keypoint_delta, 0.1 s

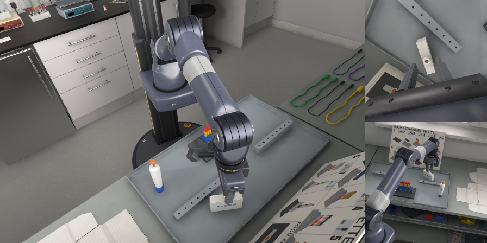R 71 579 347, 0 100 0, -9 0 100, 40. Base. Camera 669, -5 68 73, 100 8 0

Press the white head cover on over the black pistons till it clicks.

R500512500 B500500500
